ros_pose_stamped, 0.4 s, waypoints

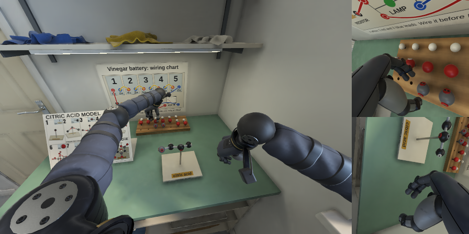R 475 29 209, 46 -44 -77, 1 87 -49, 40, tips 15 19 124, 24 74 126, 7 74 125, -10 40 66, -21 39 60. L 593 580 103, -12 -19 -97, -1 -98 20, 43, tips 15 -18 124, 24 -76 125, 6 -76 125, -10 -40 66, -21 -39 60. Base. Head 36 34. Camera 122 52 589, 67 49 -56, 58 -81 0
right_pose: {position: {x: 0.4751, y: 0.0288, z: 0.2095}, orientation: {x: -0.057, y: 0.939, z: -0.249, w: 0.229}}
right_gripper: {position: 0.0402}
right_thumb: {thumb_x: 0.0148, thumb_y: 0.0189, thumb_z: 0.1244}
right_index: {index_x: 0.0239, index_y: 0.0743, index_z: 0.1257}
right_middle: {middle_x: 0.0067, middle_y: 0.0739, middle_z: 0.1254}
right_ring: {ring_x: -0.0098, ring_y: 0.0403, ring_z: 0.0658}
right_little: {little_x: -0.0214, little_y: 0.0388, little_z: 0.0597}
left_pose: {position: {x: 0.5931, y: 0.5801, z: 0.1026}, orientation: {x: 0.993, y: -0.013, z: -0.061, w: 0.099}}
left_gripper: {position: 0.0431}
left_thumb: {thumb_x: 0.0153, thumb_y: -0.0177, thumb_z: 0.1239}
left_index: {index_x: 0.0238, index_y: -0.0758, index_z: 0.1252}
left_middle: {middle_x: 0.0059, middle_y: -0.0757, middle_z: 0.1254}
left_ring: {ring_x: -0.0098, ring_y: -0.0400, ring_z: 0.0663}
left_little: {little_x: -0.0214, little_y: -0.0391, little_z: 0.0598}
base: {forward: 0.0000, left: 0.0000, turn_left: 0.000}
head: {pan: 0.624, tilt: 0.589}

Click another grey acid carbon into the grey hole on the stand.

right_pose: {position: {x: 0.4752, y: 0.0287, z: 0.2094}, orientation: {x: -0.057, y: 0.939, z: -0.249, w: 0.229}}
right_gripper: {position: 0.0407}
right_thumb: {thumb_x: 0.0149, thumb_y: 0.0189, thumb_z: 0.1244}
right_index: {index_x: 0.0238, index_y: 0.0750, index_z: 0.1256}
right_ring: {ring_x: -0.0099, ring_y: 0.0404, ring_z: 0.0650}
right_little: {little_x: -0.0216, little_y: 0.0388, little_z: 0.0594}
left_pose: {position: {x: 0.5915, y: 0.5749, z: 0.0641}, orientation: {x: 0.993, y: -0.013, z: -0.061, w: 0.099}}
left_gripper: {position: 0.0435}
left_thumb: {thumb_x: 0.0153, thumb_y: -0.0175, thumb_z: 0.1239}
left_index: {index_x: 0.0238, index_y: -0.0761, index_z: 0.1251}
left_ring: {ring_x: -0.0098, ring_y: -0.0400, ring_z: 0.0657}
left_little: {little_x: -0.0212, little_y: -0.0391, little_z: 0.0599}
head: {pan: 0.623, tilt: 0.590}
